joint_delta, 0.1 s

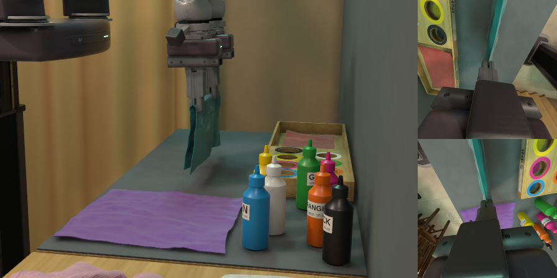R joints 16 38 13 101 2 26 -108, 459 -304 151, 4 0 -100, 100 0 4, 2. L joints -41 53 10 69 -3 45 -47, 460 -145 152, 5 -1 -100, -100 0 -5, 2. Torso joints 816. Base. Camera 685 -1446 337, -17 96 -21, 98 18 1

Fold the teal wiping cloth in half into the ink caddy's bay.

R483479493503516499503498 L510470501518472493508498 B500500500
